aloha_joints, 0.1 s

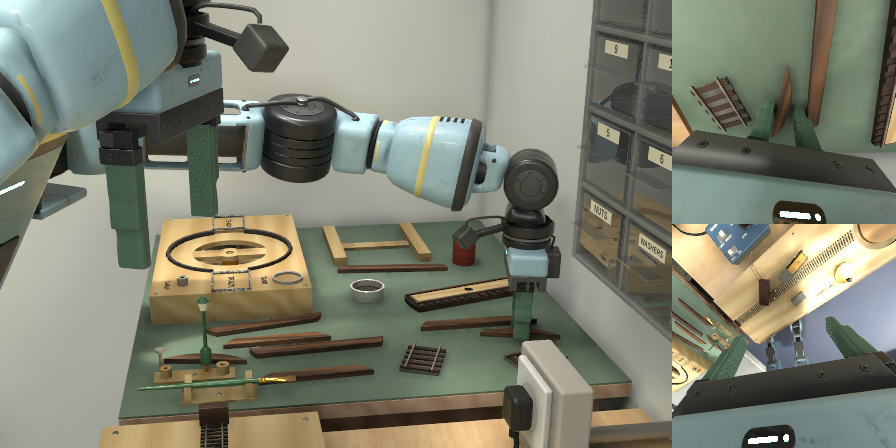R joints 135 25 -67 103 -69 115 -95, 422 -95 1119, 0 0 -100, 0 -100 0, 110. L joints 116 34 -102 32 101 -80 5, 663 458 814, 0 0 -100, -13 99 0, 27. Torso joints 366. Base. Camera 693 -650 1316, -24 92 -31, 97 25 0
[2.030, 0.596, -1.787, 0.558, 1.763, -1.395, 0.084, 0.25, 2.353, 0.431, -1.164, 1.790, -1.197, 2.002, -1.651, 1.00, 0.366, 0.000, 0.000, 0.000]

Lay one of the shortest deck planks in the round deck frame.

[2.030, 0.596, -1.787, 0.558, 1.763, -1.395, 0.085, 0.11, 2.352, 0.431, -1.164, 1.790, -1.198, 2.002, -1.651, 1.00, 0.366, 0.000, 0.000, 0.000]
